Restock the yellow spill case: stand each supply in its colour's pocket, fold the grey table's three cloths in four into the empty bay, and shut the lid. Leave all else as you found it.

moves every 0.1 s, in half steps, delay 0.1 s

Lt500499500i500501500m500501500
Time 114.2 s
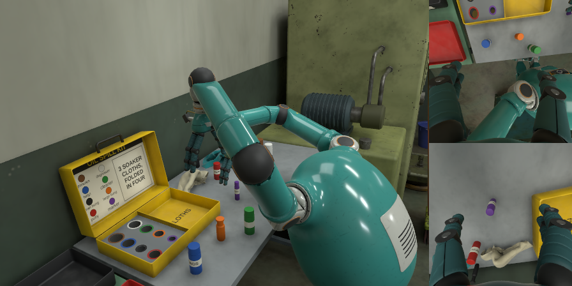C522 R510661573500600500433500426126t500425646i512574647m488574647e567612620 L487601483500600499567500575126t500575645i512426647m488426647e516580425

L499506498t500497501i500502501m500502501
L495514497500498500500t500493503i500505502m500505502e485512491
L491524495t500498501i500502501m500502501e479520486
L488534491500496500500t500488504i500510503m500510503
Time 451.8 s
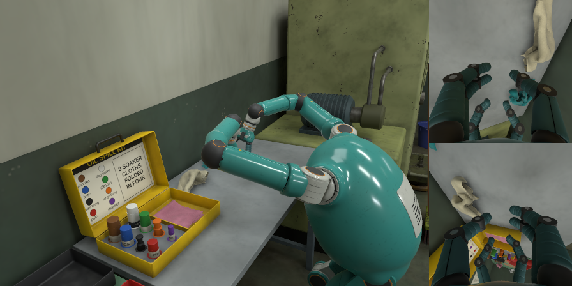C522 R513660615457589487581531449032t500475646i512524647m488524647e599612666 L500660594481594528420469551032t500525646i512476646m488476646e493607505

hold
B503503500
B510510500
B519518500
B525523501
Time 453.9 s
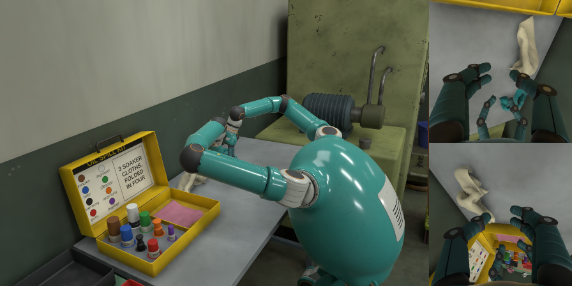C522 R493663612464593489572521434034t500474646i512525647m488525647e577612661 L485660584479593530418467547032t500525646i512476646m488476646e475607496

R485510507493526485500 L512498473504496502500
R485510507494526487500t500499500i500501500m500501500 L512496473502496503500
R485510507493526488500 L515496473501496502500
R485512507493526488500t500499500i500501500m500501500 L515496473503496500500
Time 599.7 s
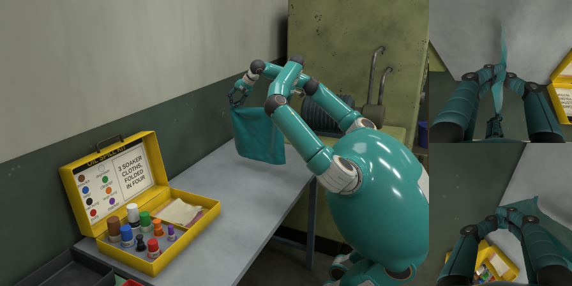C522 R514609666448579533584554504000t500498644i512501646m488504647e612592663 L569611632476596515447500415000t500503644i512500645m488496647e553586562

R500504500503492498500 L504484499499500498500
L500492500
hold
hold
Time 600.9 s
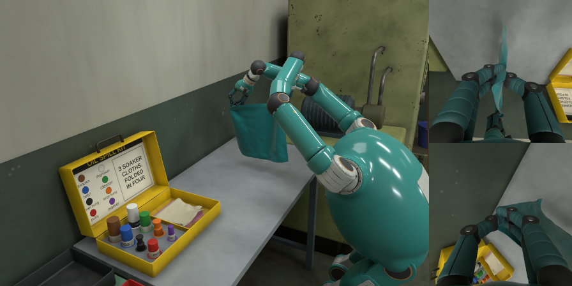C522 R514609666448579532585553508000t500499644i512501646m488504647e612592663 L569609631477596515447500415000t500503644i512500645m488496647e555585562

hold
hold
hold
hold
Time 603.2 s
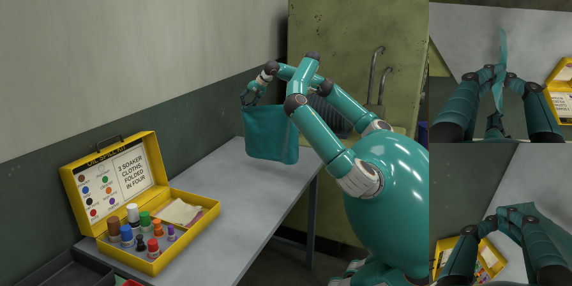C522 R534609654448579532585553508000t500499644i512501646m488504647e631592651 L589609619477596515447500415000t500503644i512500645m488496647e574585550

L498502501 B453500501
B465500500
B479500500
hold
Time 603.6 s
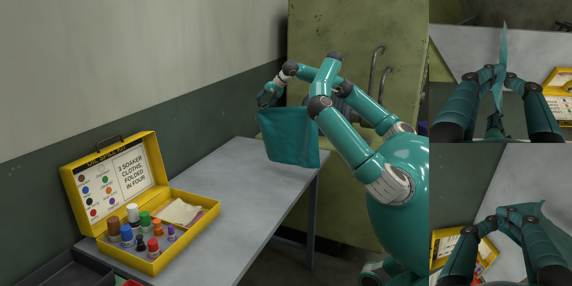C522 R548608644447579533584553508000t500499644i512501646m488504647e645592642 L604609610476596515447500415000t500503644i512500645m488496647e588585541

hold
hold
hold
hold
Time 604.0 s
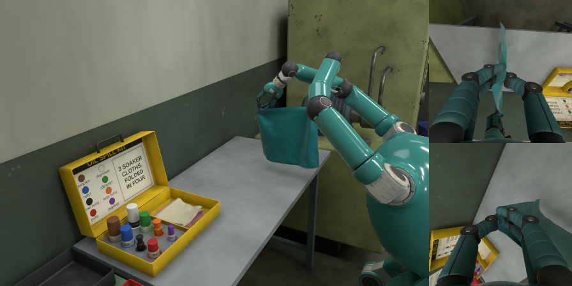C522 R547609645448579532585553508000t500499644i512501646m488504647e645592642 L602609611477596514447500415000t500503644i512500645m488496647e587585541

hold
hold
hold
hold
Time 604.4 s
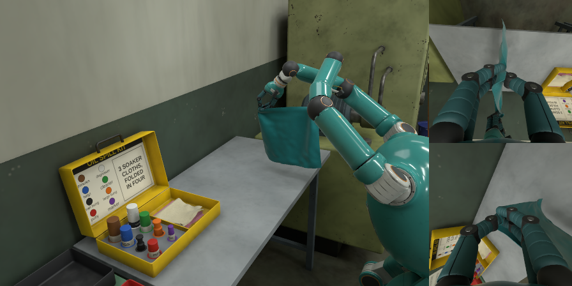C522 R547609645448579532585553508000t500499644i512501646m488504647e645592642 L602609611477596514447500415000t500503644i512500645m488496647e588585541

hold
hold
hold
hold
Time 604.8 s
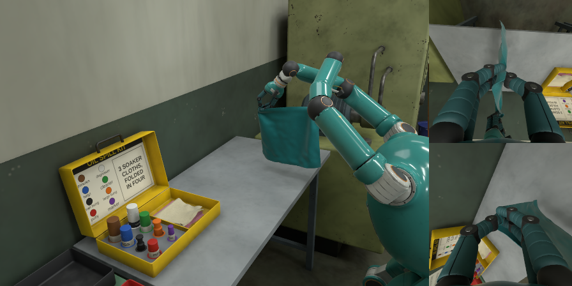C522 R547609645448579532585553508000t500499644i512501646m488504647e645592642 L602609611477596514447500415000t500503644i512500645m488496647e588585541

hold
hold
hold
hold
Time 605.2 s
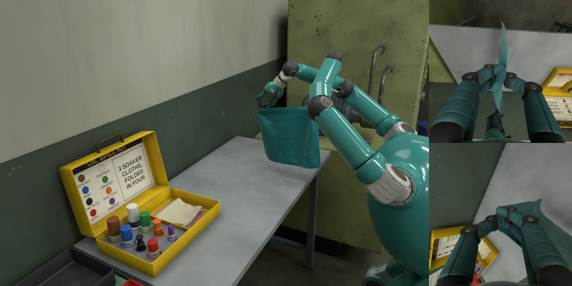C522 R547609645448579532585553508000t500499644i512501646m488504647e645592642 L602609610477596514447500415000t500503644i512500645m488496647e588585541

hold
hold
hold
hold
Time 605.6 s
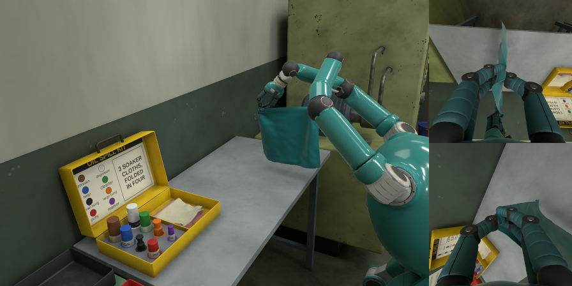C522 R547609645448579532585553508000t500499644i512501646m488504647e645592642 L602609610477596514447500415000t500503644i512500645m488496647e588585541

hold
hold
hold
hold
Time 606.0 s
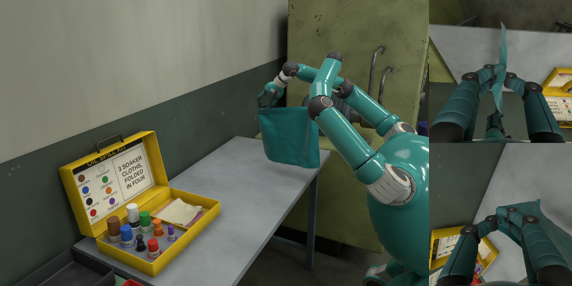C522 R547609645448579532585553508000t500499644i512501646m488504647e645592642 L602609610477596514447500415000t500503644i512500645m488496647e588585541

hold
hold
hold
hold
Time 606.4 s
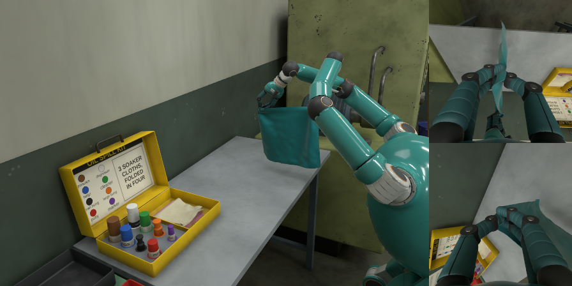C522 R547609645448579532585553508000t500499644i512501646m488504647e645592642 L602609610477596514447500415000t500503644i512500645m488496647e588585541

hold
hold
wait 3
R499506498503498500500 L499506498
R497514500504496499500 L500514497
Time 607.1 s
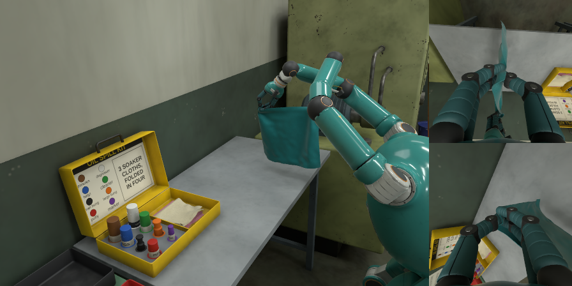C522 R547609645448579532585553508000t500499644i512501646m488504647e645592642 L602609610477596514447500415000t500503644i512500645m488496647e587585541

R496526498507492499500 L498524494499500498500
R493534495510488500500 L497534492e479508489
R491540492510488497500 L494538489498500497500e477502480
R489538489510490497500 L493538485e475504481
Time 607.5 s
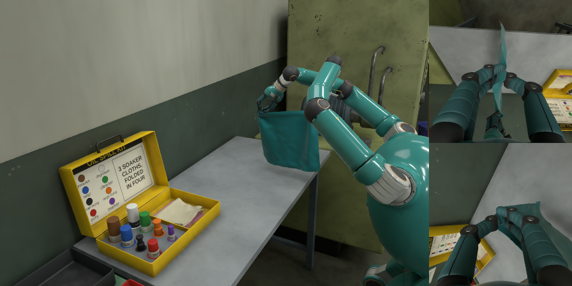C522 R546615644446577533584551517000t500499644i512501646m488504647e645595645 L602615609477596514447500415000t500503644i512500645m488496647e583586539

R486536483508490497500 L488536482499500496500e470512481
R484534480506490498500 L485536478
R483534475506492498500 L485532474499500498500
R483532472506494498500 L483528472499500498500
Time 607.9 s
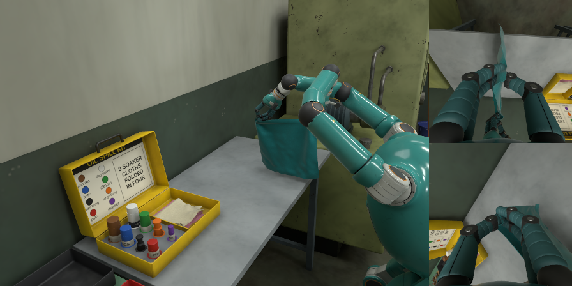C522 R543623640445577534584548526000t500499644i512501646m488504647e643598644 L599623605479597513447500415000t500503644i512500645m488496647e576589534

R482530471503494498500 L482528471498500497500
R479528471503494498500 L481530469
R478528469503496498500 L480528468
R478528466503496498500 L478526466499500498500
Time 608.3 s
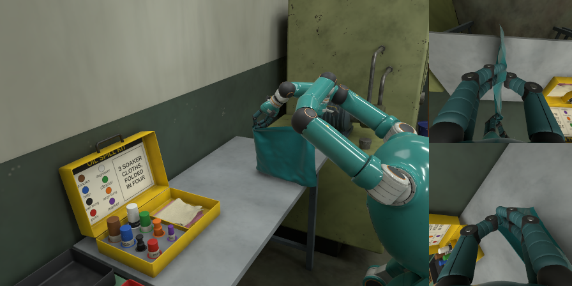C522 R539630634446577534583546530000t500499644i512501646m488504647e638600641 L595630598480597512447500415000t500503644i512500645m488496647e569593528

R478524466506496498500 L478524466500500497500
R478520466506496498500e475496471 L480520465502500496500
R477518465505498496500e474496467 L479518463503500498500
R477516462506498495500 L477516462503500498500
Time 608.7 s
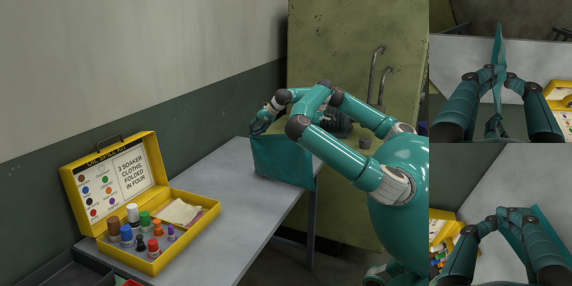C522 R534635626446577535584543534000t500499644i512501646m488504647e632600635 L590635590482597514447502415000t500503644i512500645m488496647e562597520

R476516463506498495500 L476516463503500498500
R476518463505498496500 L476516463503502498500
R476520463505498496500 L477520462502502496500
R476526463505498496500 L477526462502500496500e480514449
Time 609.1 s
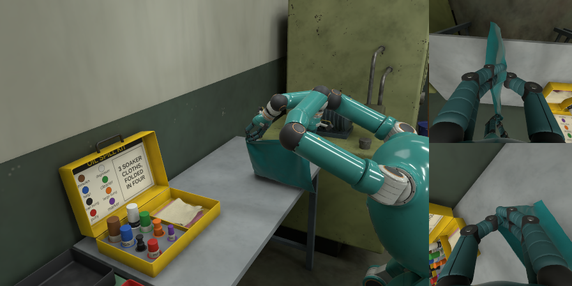C522 R529639618449577537585539536000t500499644i512501646m488504647e625602627 L585639582484597517446505416000t500503644i512500645m488496647e556601510

R476532463503500498500 L476532463e482516451
R476538463502500496500 L476538463
R476542463500498497500 L477542465
R477546465 L477544465
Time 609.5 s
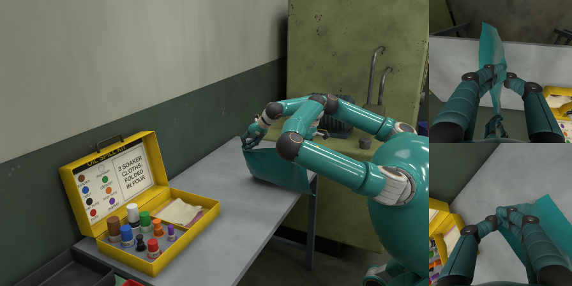C522 R523648608451578538586535537000t500499644i512501646m488504647e619607619 L580648573485597518446507416000t500503644i512500645m488496647e552605499

R477544465499498498500 L477546465
R478544466 L480544465
R480540468499498498500 L480540468
R481538469497498500500 L481538469498500501500
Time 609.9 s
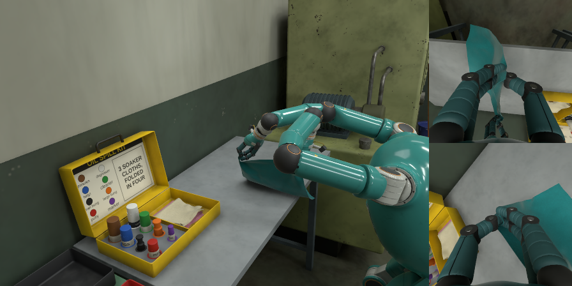C522 R519656602452579537586535538000t500499644i512501646m488504647e614613612 L575656566485597518447507416000t500503644i512500645m488496647e549611490

R483536472494498499500 L483536472495500504500
R483532475494498499500 L486534476494498502500
R484530477494498499500 L485530478494498502500
R487528480494498502500 L487526480495500504500
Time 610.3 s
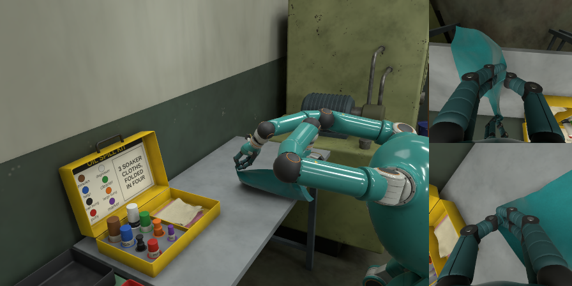C522 R515664596452581533586535537000t500499644i512501646m488504647e611618606 L572664560483597514447503415000t500503644i512500645m488496647e549615485

R490520485496498501500 L490520485495500504500
R495512491497498500500 L494512489
R498506497 L496506495
R499502498
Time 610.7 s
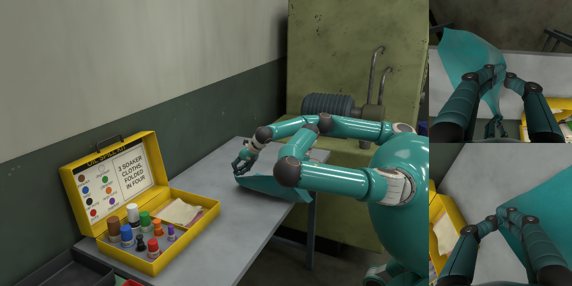C522 R513668593451582531585537537000t500499644i512501646m488504647e610621605 L570668557481597512447500415000t500503644i512500645m488496647e548616483

hold
hold
hold
hold
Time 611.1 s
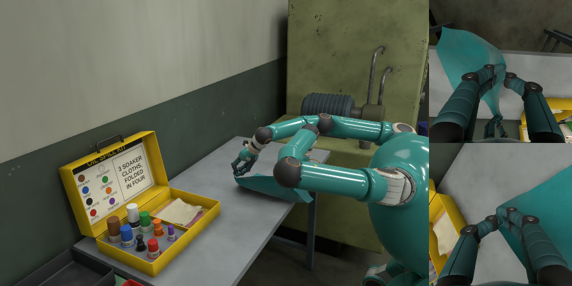C522 R513668592451582531585537537000t500499644i512501646m488504647e610621604 L570668557481597512447500415000t500503644i512500645m488496647e548616483

hold
R496500495 L498500494
R494500489498500501500 L494500489
R488500479498502501500 L488500482
R482500474498504501500 L483500472e507496464
R480502468498504501500 L480502468e511492459
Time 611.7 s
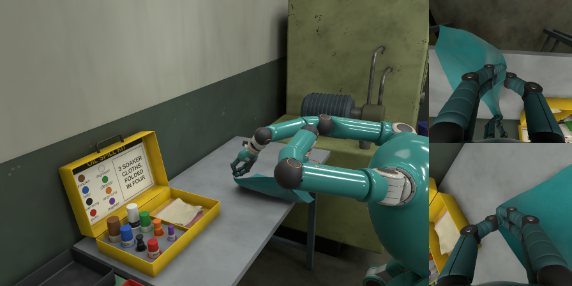C522 R511668589451582530586538536000t500499644i512501646m488504647e609622597 L568668554481597512447500415000t500503644i512500645m488496647e549616478

R480504468498504501500 L480502468e511496459
R484504470498504501500e500514413 L481502469e506504457
R489500480500502503500e503506442 L482502471
R494494492500500503500e504502479 L491500482
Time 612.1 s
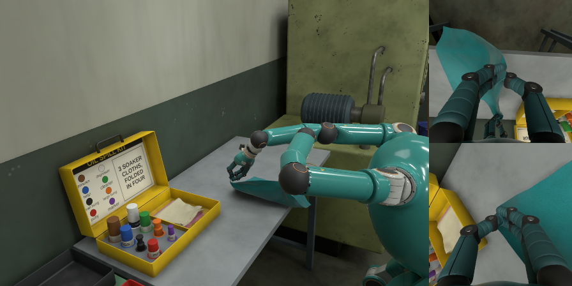C522 R507669583452582531586539532000t500499644i512501646m488504647e608625581 L563668547481597512447500415000t500503644i512500645m488496647e551616468

hold
R500500503
L498500501
hold
